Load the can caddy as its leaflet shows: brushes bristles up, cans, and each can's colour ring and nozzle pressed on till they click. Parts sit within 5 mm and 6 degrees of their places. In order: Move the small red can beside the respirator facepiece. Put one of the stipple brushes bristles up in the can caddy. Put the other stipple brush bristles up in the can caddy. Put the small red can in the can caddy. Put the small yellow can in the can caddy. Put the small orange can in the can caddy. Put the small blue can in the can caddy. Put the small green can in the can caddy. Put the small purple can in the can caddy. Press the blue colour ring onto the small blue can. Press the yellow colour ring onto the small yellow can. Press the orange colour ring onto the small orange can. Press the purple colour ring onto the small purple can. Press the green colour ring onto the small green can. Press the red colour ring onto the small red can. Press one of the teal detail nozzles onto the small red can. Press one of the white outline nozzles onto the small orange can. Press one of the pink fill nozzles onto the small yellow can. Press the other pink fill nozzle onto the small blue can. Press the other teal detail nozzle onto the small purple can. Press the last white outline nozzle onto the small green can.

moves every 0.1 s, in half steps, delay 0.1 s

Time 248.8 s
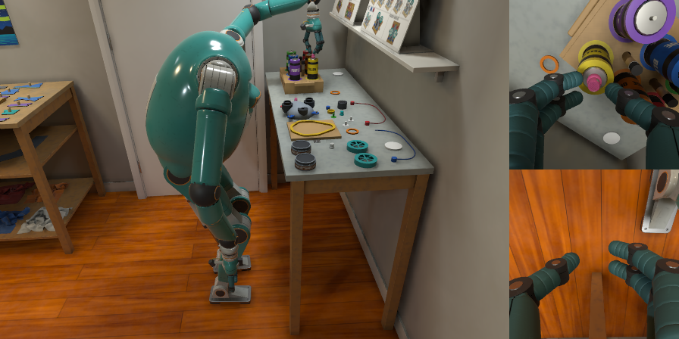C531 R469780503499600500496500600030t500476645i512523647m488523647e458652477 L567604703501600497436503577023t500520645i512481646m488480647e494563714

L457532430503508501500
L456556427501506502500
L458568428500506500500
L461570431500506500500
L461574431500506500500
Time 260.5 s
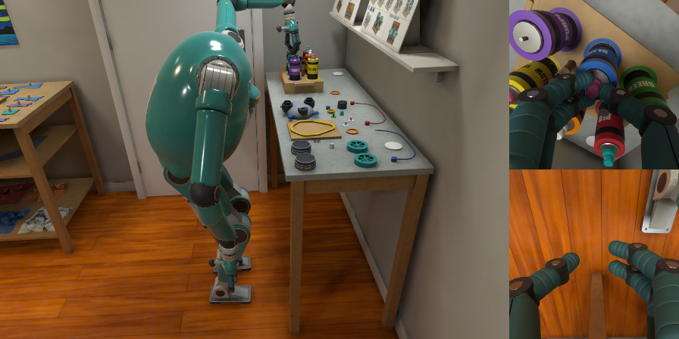C531 R468780503499600500496500600030t500476645i512523647m488523647e458652477 L545609725509599489448514584001t500512644i512492646m488495646e467549713

L500494500
hold
hold
L500502500
L500504500t500490496i500509496m500509496
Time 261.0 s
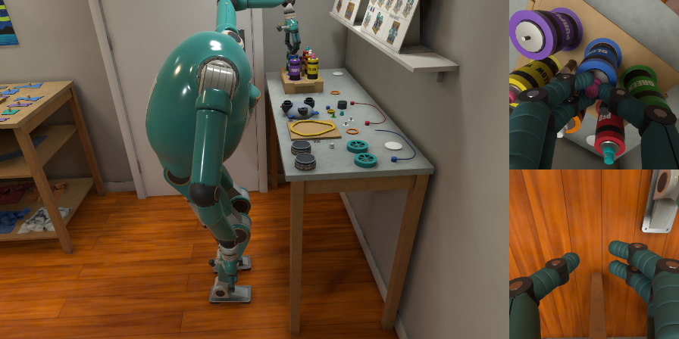C531 R469780502500600500496500600030t500476645i512523647m488523647e458652477 L545608725510599489448514584001t500512644i512492646m488495646e467549713

Lt500496499i500503499m500503499
L500500500t500501500i500499500m500499500
Lt500502500i500498500m500498500
Lt500503500i500497500m500497500
Lt500504500i500496500m500496500
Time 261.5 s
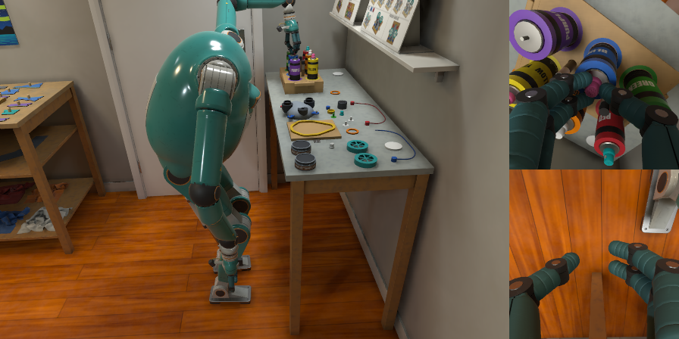C531 R468780502499600500496500600030t500476645i512523647m488523647e458652477 L545609725510599489448514584005t500514645i512490647m488493647e467549713

Lt500507500i500491500m500487500
Lt500504500i500490499m500486499
hold
Li500498500m500497500
Lm500501501
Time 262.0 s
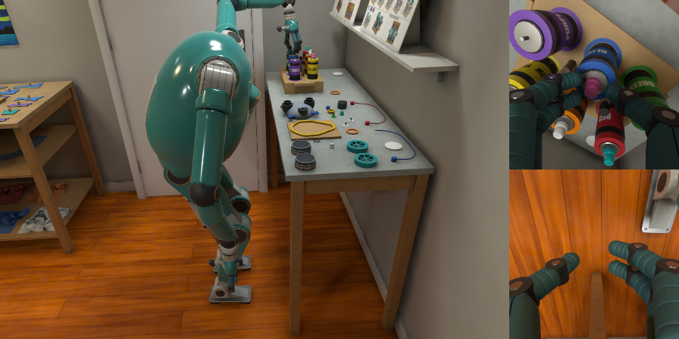C531 R468780502499600500496500600030t500476645i512523647m488523647e458652477 L545609725510599489448514584023t500520645i512479646m488479646e467549713

Li500502501
hold
Li500501500
hold
L500498500
L500480500
L501464496t500502501i500498500m500499500
L509462476503508501500
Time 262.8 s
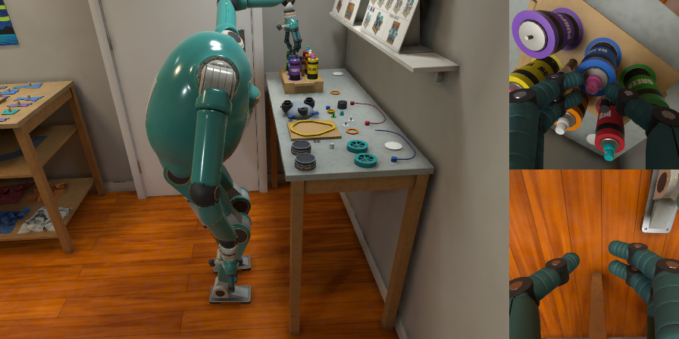C531 R469780503499600500496500600030t500476645i512523647m488523647e458652477 L545606725510599489448514584021t500520645i512481647m488481647e467549713

L519470451505514502500t500502500
L528490429505516502500
L534512414503514503500
L536524409503512501500
L535528412503512501500
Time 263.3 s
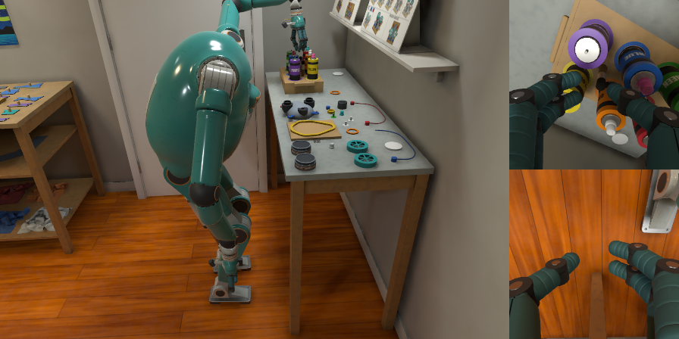C531 R468780502499600500496500600030t500476645i512523647m488523647e458652477 L552603707506599492459510590025t500522645i512479647m488480647e472551714

L535530412503512501500
L537534411503512501500
L536536414501512502500
L536538414501510502500e572538494
L536538414503510501500e573538490
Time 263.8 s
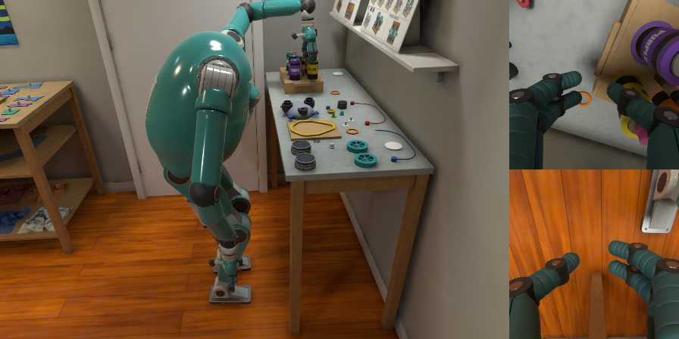C531 R468780502499600500496500600030t500476645i512523647m488523647e458652477 L562612683504600494469507595025t500522645i512479647m488480647e488561715

L536538414503512501500e576538482
L536538414503512501500
L536538414503510501500
L534538416502510499500
L536536415500510500500
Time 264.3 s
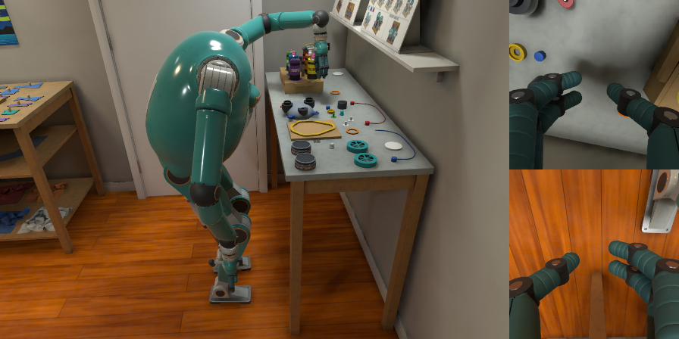C531 R468780503499600500496500600030t500476645i512523647m488523647e458652477 L571623659502600497479504598025t500522645i512479647m488480647e510572709

L538534413501510502500
L536536414503510501500
L536534414503510501500e566524439
L536534414503512501500
L536532414502512499500
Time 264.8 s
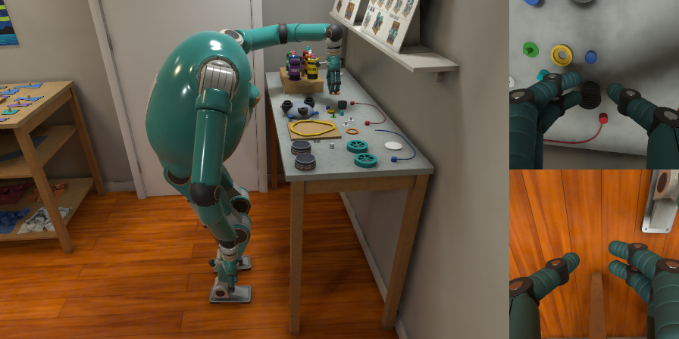C531 R469780502499600500496500600030t500476645i512523647m488523647e458652477 L581633635500600498489502599025t500522645i512479647m488480647e530581694

L533532419502510499500
L526526436502508499500
L518520454
L510510475500502500500
hold
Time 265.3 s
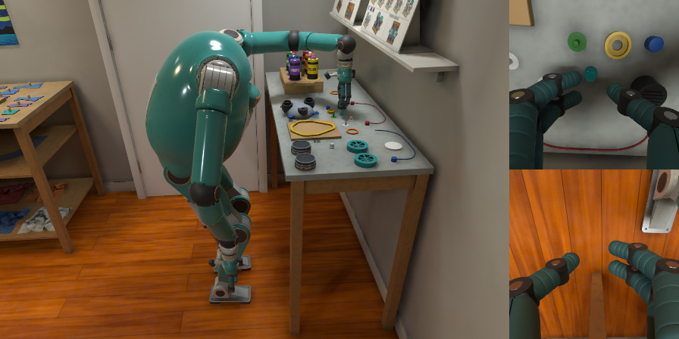C531 R469780502499600500496500600030t500476645i512523647m488523647e458652477 L588640617500600500496500600025t500522645i512479647m488480647e542587677

hold
hold
hold
hold
L501520502
L499538503
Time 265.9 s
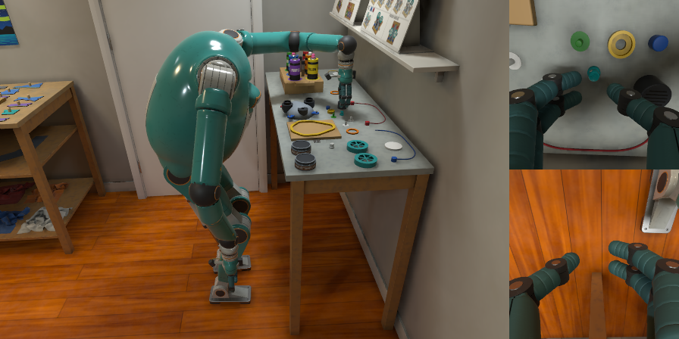C531 R468780502499600500496500600030t500476645i512523647m488523647e458652477 L588640617499600500496500600025t500522645i512479647m488480647e543587676

L499538503
L500526500t500496500i500504500m500505500
L500520500i500505500m500506500
L501516502t500496500i500505500m500506500
L501510502t500496500i500505500m500506500
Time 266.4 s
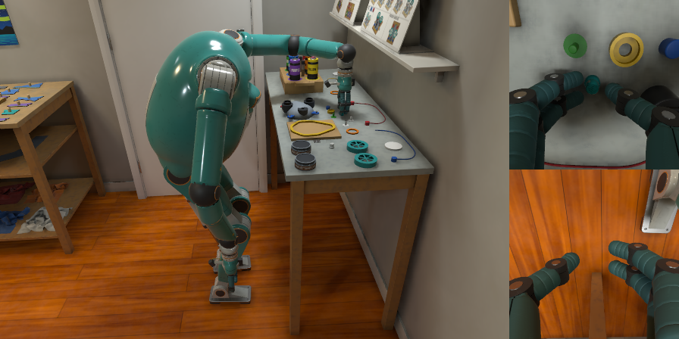C531 R468780503499600500496500600030t500476645i512523647m488523647e458652477 L588648617499600500496500600019t500519645i512482647m488483647e542591676

Lt500496500i500505500m500506500
Lt500496500i500505500m500506500
Lt500496500i500505500m500506500
Lt500496500i500505500m500506499
Lt500501500i500503500
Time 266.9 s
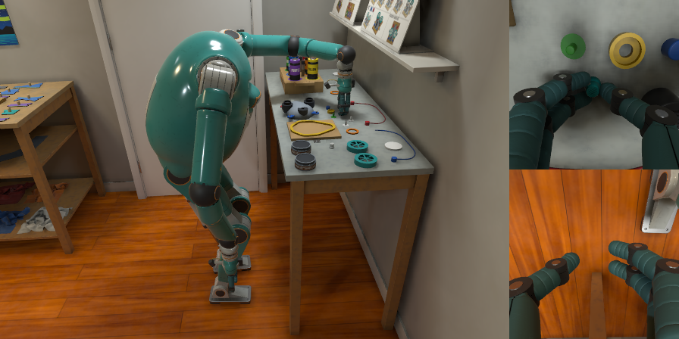C531 R468780502499600500496500600030t500476645i512523647m488523647e458652477 L588649617499600500496500600006t500514645i512489647m488491647e542592676

Lt500497498i500503498m500503498
Lt500494497i500504498m500503498
Li500503498
hold
Li500504498
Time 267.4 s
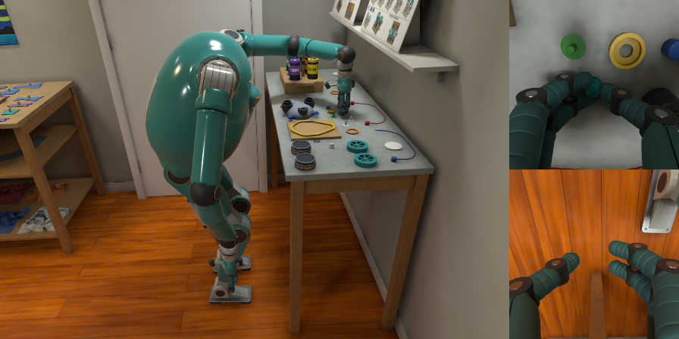C531 R468780502499600500496500600030t500476645i512523647m488523647e458652477 L588649617499600500496500600003t500513645i512490647m488494646e542592676

hold
L500498500
L499488498
L498474501
L493462515e493474517
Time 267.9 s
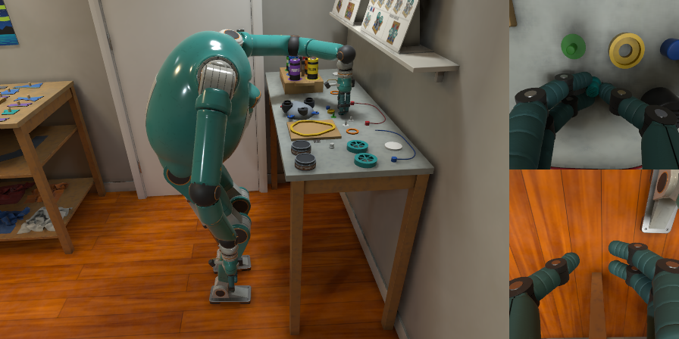C531 R468780503499600500496500600030t500476645i512523647m488523647e458652477 L588648617499600500496500600003t500513645i512490646m488494646e542592676

L483452536
L472452560
L464458580
L461462590500500500500
L462464592
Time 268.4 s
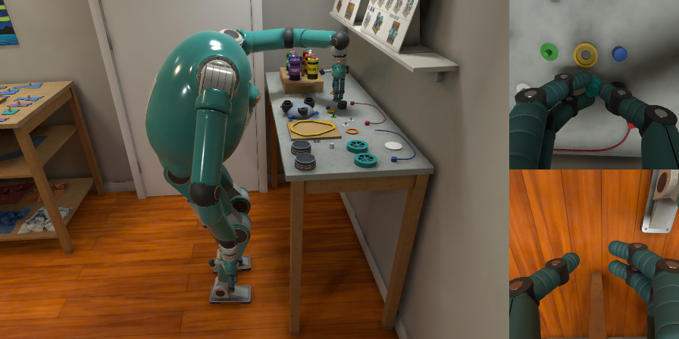C531 R468780503499600500496500600030t500476645i512523647m488523647e458652477 L582637630500600500496500600003t500513645i512490646m488494646e535584688

L460466592
L462466592
L462466593
L462466593e427456544
L464464593
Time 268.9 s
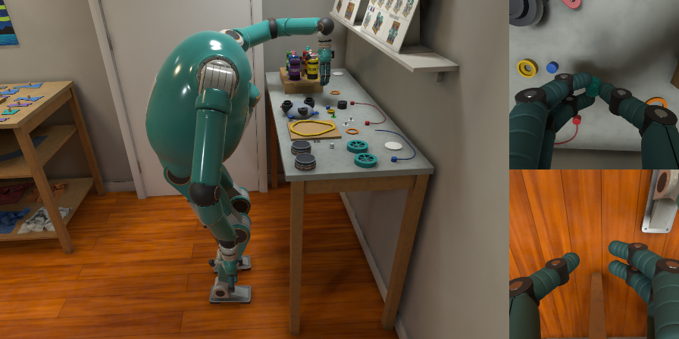C531 R468780503500600500496500600030t500476645i512523647m488523647e458652477 L572627656500600500496500600003t500513645i512490646m488494646e516576705

L466462590
L468458590
L466454590
L462454587
L460454586
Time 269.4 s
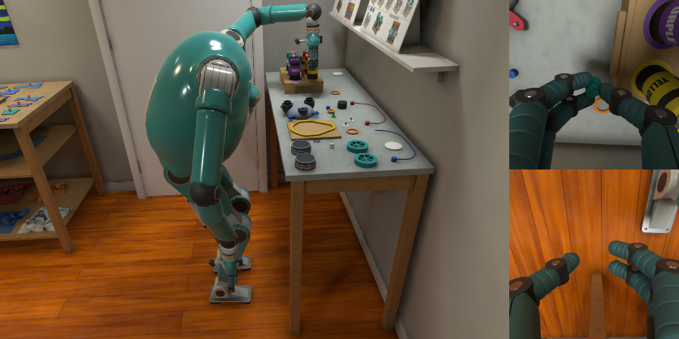C531 R468780502500600500496500600030t500476645i512523647m488523647e458652477 L562616681500600500496500600003t500513645i512490646m488494646e495564714

L453460580
L447466573
L448480556
L456494537
L476500517
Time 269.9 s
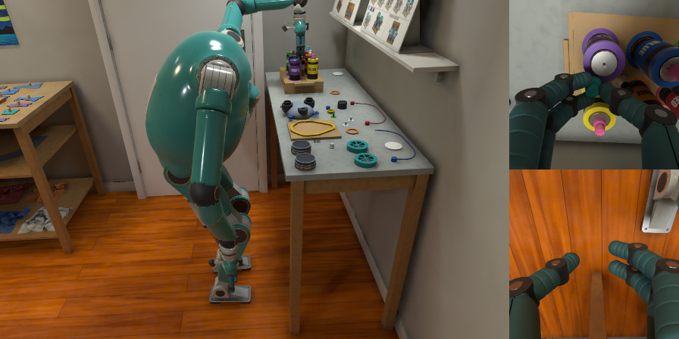C531 R468780502500600500496500600030t500476645i512523647m488523647e458652477 L549606702500600499496501600003t500513645i512490646m488494646e476553714

L493500505
hold
Li500505498m500501500
hold
L501504497497500499500
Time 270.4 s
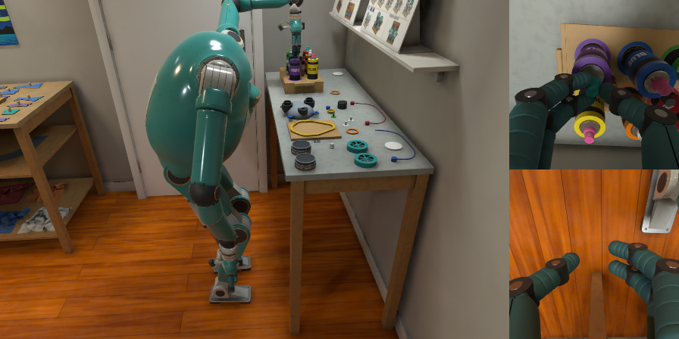C531 R468780503499600500496500600030t500476645i512523647m488523647e458652477 L546606704500600500496500600003t500513645i512490646m488494646e472551714

L501508497494500500500t500496499
L500506500494500500500t500497499i500504499m500501500
L500502500
hold
hold
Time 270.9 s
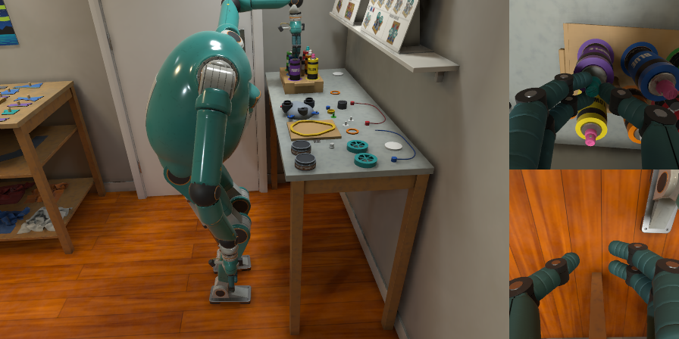C531 R469780503499600500496500600030t500476645i512523647m488523647e458652477 L546607704500600496496504600004t500513645i512490647m488493647e472551714

hold
L500502500
L500504500
L500506500
L500506500
L500506500
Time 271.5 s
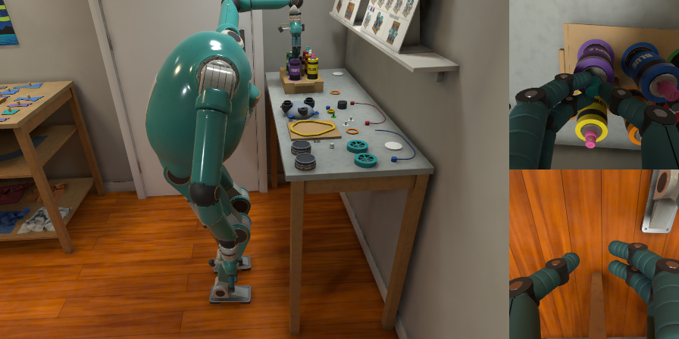C531 R468780502499600500496500600030t500476645i512523647m488523647e458652477 L546608704500600496496504600004t500513645i512490647m488493647e472551714

hold
Lt500496499i500505498
hold
Lm500502499
Lt500495498
L500500500
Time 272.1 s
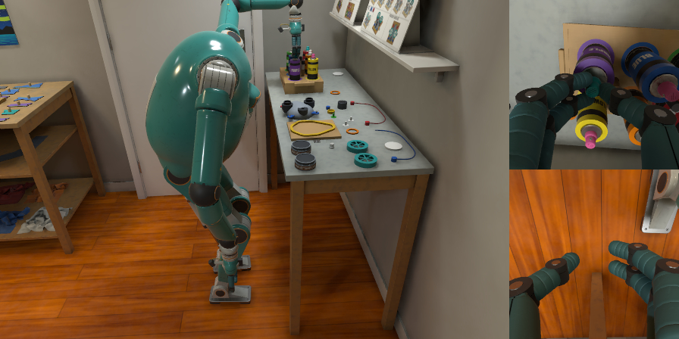C531 R468780502499600500496500600030t500476645i512523647m488523647e458652477 L546608704500600496496504600003t500512645i512490646m488494647e471551714

L500496500
L500494500t500496499m500501500
Lt500497499i500504498
L499502498
L500506500m500501500
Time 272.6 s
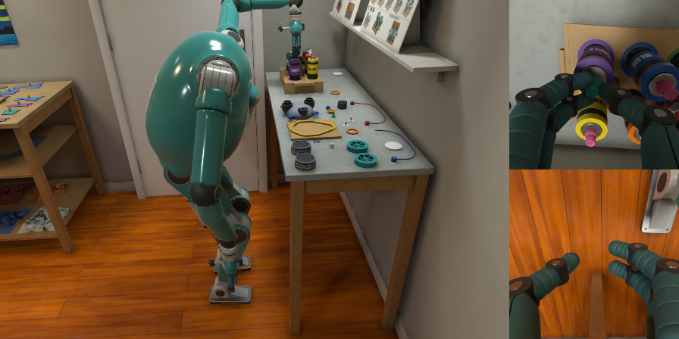C531 R468780503499600500496500600030t500476645i512523647m488523647e458652477 L546607704500600496496504600003t500513645i512490646m488493647e471551713

L498506501
L500506500
L500504500
hold
hold
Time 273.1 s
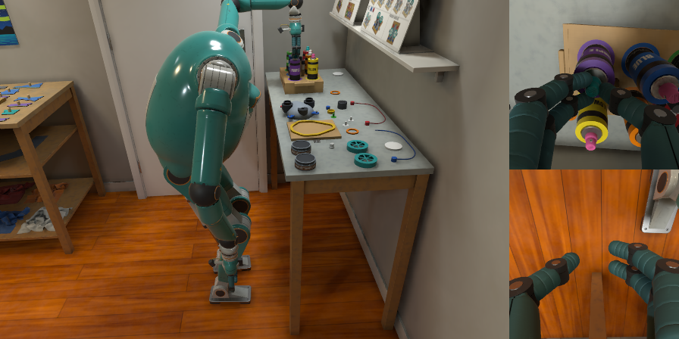C531 R468780502499600500496500600030t500476645i512523647m488523647e458652477 L546608704500600496496504600004t500513645i512490646m488493647e471551713

L500506500t500496498i500505498m500502499
L500510500t500492497i500508497m500505498
L500512500t500490496i500510496m500507497
L500516500t500488495i500511496m500507497
Lt500487494i500512495m500508496
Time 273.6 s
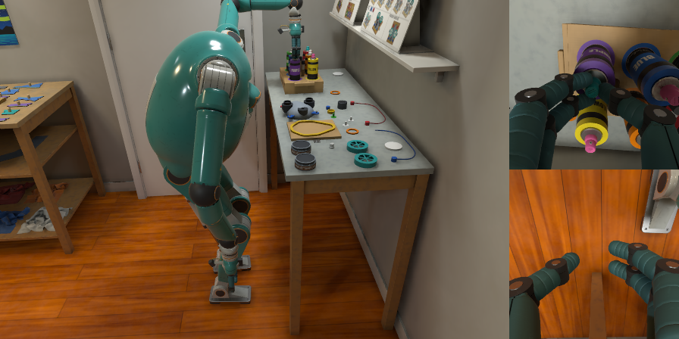C531 R468780502500600500496500600030t500476645i512523647m488523647e458652477 L546609704501600496496504600002t500512645i512490646m488495646e471551713

Lt500486493i500513494
L500506500
L500500500t500486494i500513495
L500494500
L500490500
Lt500491497i500510496m500504499
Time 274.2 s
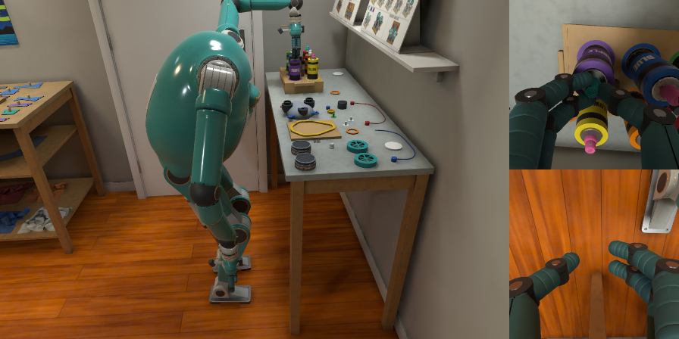C531 R468780503499600500496500600030t500476645i512523647m488523647e458652477 L546609704500600496496504600001t500511644i512490646m488495646e471551713

Lt500490496i500512495m500506498
Lt500489495
Lt500487494i500514494m500508497
Lt500486493m500508496
L500502500t500485493i500515494m500509496
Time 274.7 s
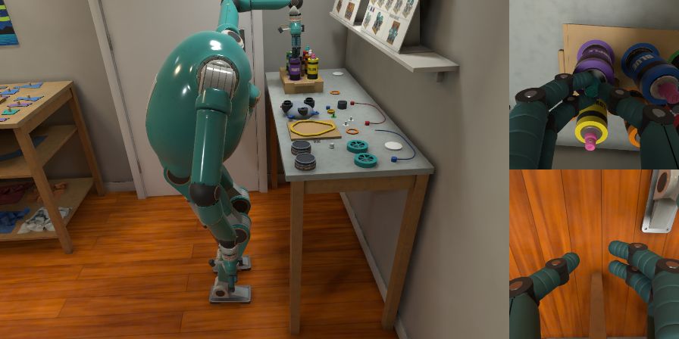C531 R469780502499600500496500600030t500476645i512523647m488523647e458652477 L546608704500600496496504600001t500511645i512490646m488495646e471551713

L500504500t500489495i500511495m500506497
Lt500496498i500504498m500502499
Lt500501500i500499500m500499500
Lt500502500i500498500m500498500
Lt500503500i500497500m500497500
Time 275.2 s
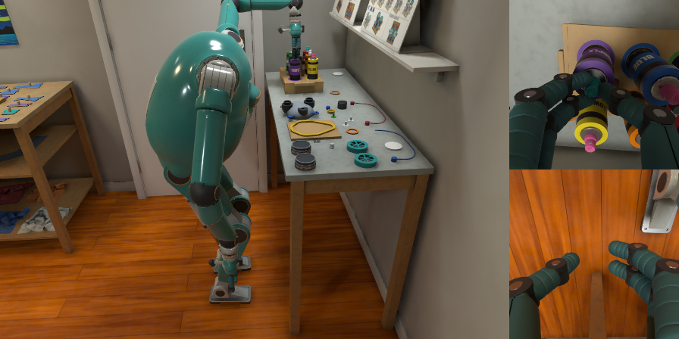C531 R469780502499600500496500600030t500476645i512523647m488523647e458652477 L546609704500600496496504600004t500512645i512489647m488494647e471551713

Lt500504500i500496500m500495500
Lt500508500i500492500m500486500
Li500494500m500488500
Lt500504500i500497500m500492500
Lt500500501
